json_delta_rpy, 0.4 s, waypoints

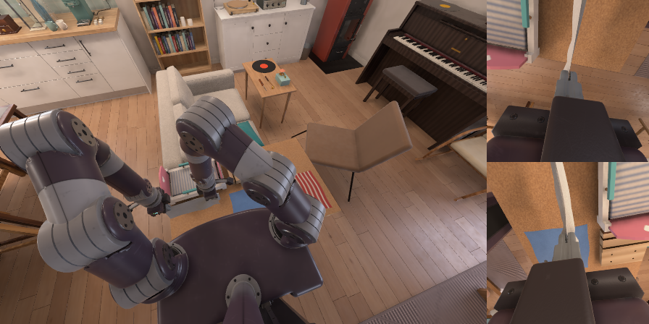R 302 34 226, 2 0 -100, 100 1 2, 2. L 302 234 228, 2 -1 -100, -100 -1 -2, 2. Base. Camera 7 -19 945, 50 -16 -85, -30 -95 0

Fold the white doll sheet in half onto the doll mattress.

{"right": {"position": {"x": 48.6, "y": -1.8, "z": 8.8}, "rotation": {"roll": 0.0, "pitch": -2.9, "yaw": -0.2}, "grip": 0.00}, "left": {"position": {"x": 48.6, "y": -3.2, "z": 8.4}, "rotation": {"roll": 0.4, "pitch": -2.8, "yaw": 0.0}, "grip": 0.00}, "base": {"forward": -0.2, "left": 0.0, "turn_left": 0.0}}
